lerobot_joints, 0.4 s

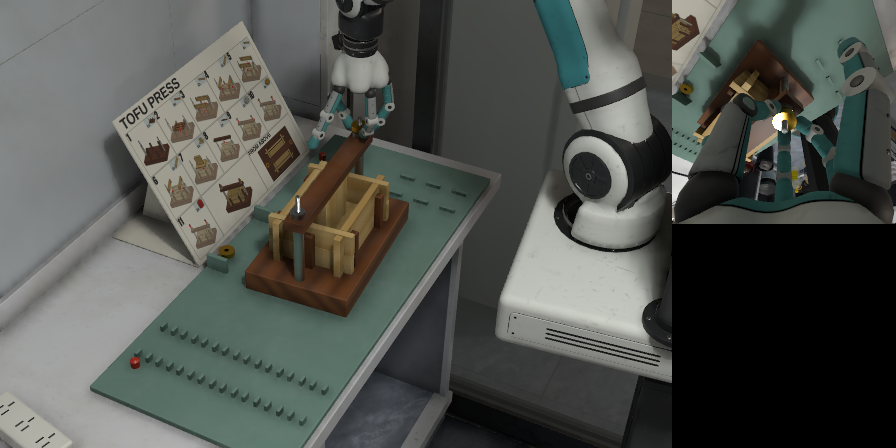R joints 29 27 104 0 48 163, 522 -251 973, 0 0 -100, -98 20 0, 25, tips 0 -20 146, 89 -29 145, 13 17 146, -12 17 146, -100 -32 140. Torso joints 701. Base. Camera 10 1234 1960, 28 -74 -61, -94 -35 0
{"j1.pos": 28.6, "j2.pos": 27.2, "j3.pos": 104.3, "j4.pos": 0.0, "j5.pos": 48.5, "j6.pos": 163.2, "grip.pos": 16, "thumb_x.pos": 0.0, "thumb_y.pos": -19.6, "thumb_z.pos": 146.4, "index_x.pos": 88.9, "index_y.pos": -28.5, "index_z.pos": 145.0, "middle_x.pos": 12.9, "middle_y.pos": 16.7, "middle_z.pos": 146.3, "ring_x.pos": -12.0, "ring_y.pos": 17.0, "ring_z.pos": 145.9, "little_x.pos": -99.9, "little_y.pos": -32.2, "little_z.pos": 140.1, "t1.pos": 701.3, "forward.pos": 0.0, "left.pos": 0.0, "turn_left.pos": 0.0}

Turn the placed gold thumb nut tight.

{"j1.pos": 28.6, "j2.pos": 26.9, "j3.pos": 104.6, "j4.pos": 0.0, "j5.pos": 48.5, "j6.pos": 160.5, "grip.pos": 7, "thumb_x.pos": 0.0, "thumb_y.pos": -17.7, "thumb_z.pos": 145.5, "index_x.pos": 89.0, "index_y.pos": -28.5, "index_z.pos": 144.9, "middle_x.pos": 10.8, "middle_y.pos": 14.6, "middle_z.pos": 145.3, "ring_x.pos": -11.1, "ring_y.pos": 15.9, "ring_z.pos": 144.9, "little_x.pos": -100.7, "little_y.pos": -32.5, "little_z.pos": 139.6, "t1.pos": 701.5, "forward.pos": -0.1, "left.pos": -0.2, "turn_left.pos": 0.0}
